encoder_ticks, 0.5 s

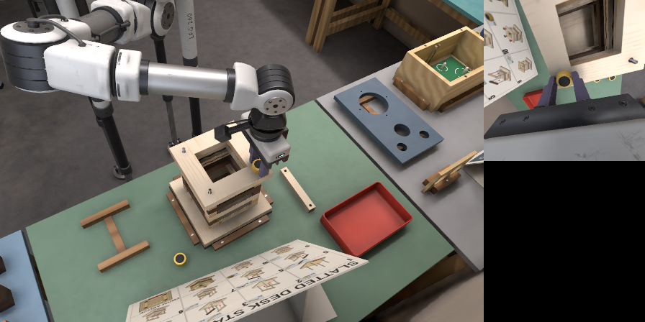R joints 54 111 -89 117 -71 82 155, 664 47 206, 0 0 -100, -100 6 0, 30. Torso joints 660. Base. Camera 980 -242 841, -45 34 -83, 53 84 6
2665,3306,1041,3378,1243,2982,3810,30,660,0,0,2048

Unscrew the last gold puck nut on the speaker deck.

2664,3284,1053,3377,1229,3003,3618,0,660,0,0,2048
